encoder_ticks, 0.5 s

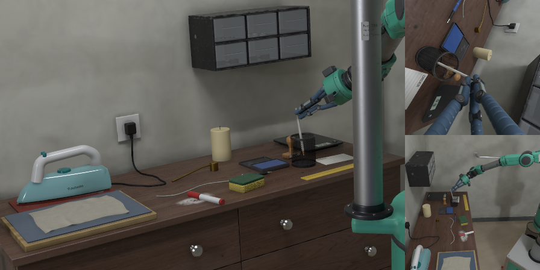R joints -16 19 80 20 71 47 -65, 905 463 171, 28 80 -53, -67 56 49, 8. Torso joints 165. Camera -1256 156 631, 93 28 -23, 27 -96 -7
1867,2269,2953,2273,2858,2582,1306,8,165

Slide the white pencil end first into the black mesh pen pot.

1868,2280,2966,2268,2874,2577,1281,23,165
